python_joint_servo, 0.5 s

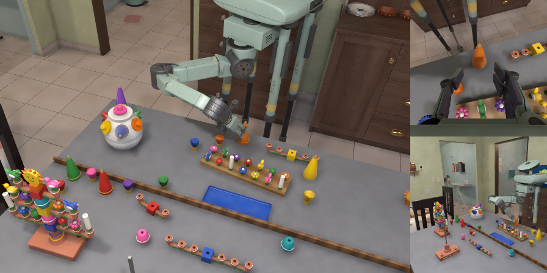R joints 34 90 -81 115 -47 102 -92, 477 173 118, -63 0 -78, 0 100 0, 63. Torso joints 613. Base. Camera 1468 773 1085, -60 -45 -66, -63 78 3
arm.servo_j([0.598, 1.573, -1.419, 2.012, -0.813, 1.773, -1.600])
arm.gripper.move(0.063)
torso.move(0.613)
base.move(0.000, 0.000, 0.000)

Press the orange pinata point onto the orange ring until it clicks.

arm.servo_j([0.598, 1.564, -1.440, 2.033, -0.815, 1.749, -1.598])
torso.move(0.609)
